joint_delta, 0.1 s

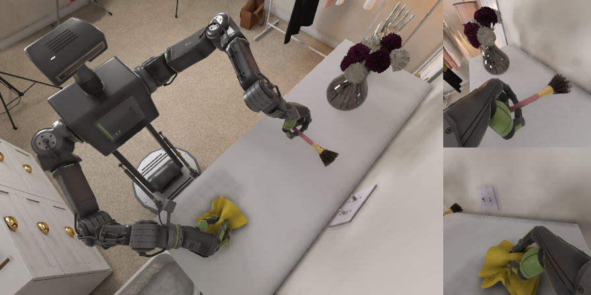R joints 69 16 -34 80 58 -69 49, 630 1 26, 3 72 -69, 99 8 13, 9, tips 17 26 124, 24 48 125, 7 53 125, -10 42 56, -22 42 51. L joints -46 141 56 79 79 -85 120, 614 360 78, 44 -8 -89, -18 -98 0, 1, tips 19 -34 106, 19 -56 108, 6 -45 62, -10 -43 56, -22 -41 51. Torso joints 432. Camera 699 -44 723, -32 28 -90, 71 70 -3

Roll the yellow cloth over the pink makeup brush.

R498499498498499500499491t502531489i495485493m498486493r499500500l500500500 L500500500499500500500499t502488494i504515489m500500500r500500500l501501501
